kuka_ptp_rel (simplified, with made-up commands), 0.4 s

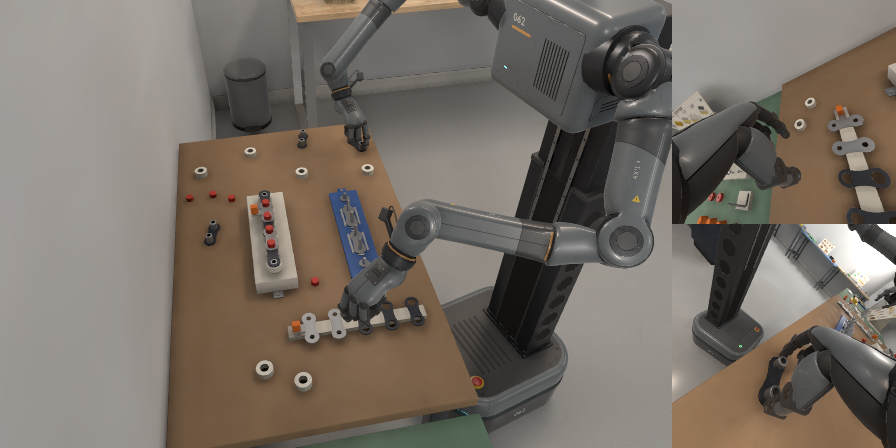R joints 8 86 -53 83 136 -58 -125, 289 -493 25, 0 -1 -100, -5 100 -1, 44, tips 17 5 124, 27 86 125, 6 44 75, -13 40 67. L joints 24 38 -39 97 14 -70 57, 622 200 154, 0 0 -100, -99 -17 0, 30, tips 17 -14 124, 26 -78 125, 6 -44 75, -13 -40 67. Torso joints 841. Base. Camera 938 768 1012, -30 -66 -69, -90 43 -2

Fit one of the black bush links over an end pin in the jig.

R: PTP_REL {A1 2.03, A2 5.29, A3 0.04, A4 10.42, A5 0.60, A6 5.02, A7 9.40}
R: GRIP(26.1)
R: SET_thumb({thumb_x 1.0, thumb_y 12.1, thumb_z -1.1})
R: SET_index({index_x -0.7, index_y -9.8, index_z -1.5})
R: SET_middle({middle_x 0.0, middle_y 0.1, middle_z -4.1})
R: SET_ring({ring_x -0.1, ring_y 0.0, ring_z -3.7})
L: PTP_REL {A1 0.01, A2 -0.02, A3 -0.01, A4 -0.22, A5 0.04, A6 0.19, A7 -0.04}
L: GRIP(30.0)
